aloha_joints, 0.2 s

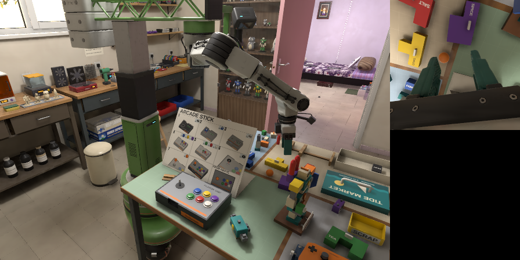R joints 55 103 -122 101 -84 50 21, 789 -75 179, 12 4 -99, 34 -94 0, 50. Torso joints 512. Base. Camera 903 -1016 686, -46 78 -43, 86 50 -1
[0.960, 1.804, -2.126, 1.757, -1.463, 0.875, 0.367, 0.53, 0.512, 0.000, 0.000, 0.000]

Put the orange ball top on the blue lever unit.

[0.895, 1.749, -2.211, 1.768, -1.547, 0.855, 0.627, 0.53, 0.512, 0.000, 0.000, 0.000]
